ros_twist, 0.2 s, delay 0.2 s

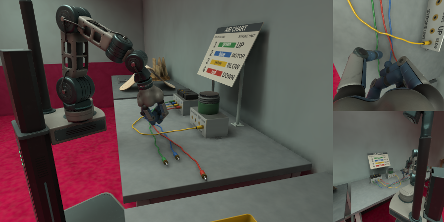R 241 -420 102, 31 -7 -95, 28 -95 16, 13, tips 0 -34 157, -16 0 128, 0 -2 148, 23 0 96. Base. Camera -270 -1094 420, 60 74 -31, 77 -63 -1

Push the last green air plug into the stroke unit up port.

twist: {linear: {x: -0.077, y: -0.091, z: -0.022}, angular: {x: -0.06, y: -0.14, z: -0.72}}
gripper: {position: 0.011}
thumb: {thumb_x: 0.000, thumb_y: 0.000, thumb_z: 0.000}
index: {index_x: 0.000, index_y: 0.000, index_z: 0.000}
middle: {middle_x: 0.000, middle_y: 0.000, middle_z: 0.000}
ring: {ring_x: 0.000, ring_y: 0.000, ring_z: 0.000}
cmd_vel: {linear: {x: 0.000, y: 0.000}, angular: {z: 0.00}}
